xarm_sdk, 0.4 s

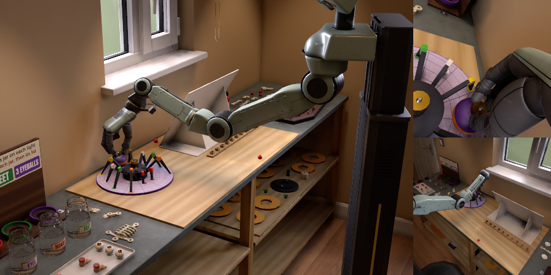R 804 -165 92, 0 1 -100, 84 54 0, 14, tips 20 40 148, 31 74 149, 7 73 148, -13 49 71. Base. Camera 281 1857 979, 9 -92 -37, -100 -10 1
arm.set_servo_cartesian([804.4, -164.6, 92.1, 179.9, -0.3, 122.9])
arm.set_gripper_position(104)
arm.move_thumb(19.9, 39.9, 147.9)
arm.move_index(31.5, 73.5, 149.5)
arm.move_middle(6.8, 72.6, 148.3)
arm.move_ring(-13.3, 49.3, 70.7)
base.move(0.0, 0.0, 0.0)

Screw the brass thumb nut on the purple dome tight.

arm.set_servo_cartesian([805.2, -163.7, 92.0, 180.3, -0.1, 106.4])
arm.set_gripper_position(4)
arm.move_thumb(24.7, 79.4, 129.0)
arm.move_index(27.5, 53.1, 141.5)
arm.move_middle(6.6, 55.6, 140.0)
arm.move_ring(-13.3, 51.6, 67.2)
base.move(0.1, 0.0, 0.0)
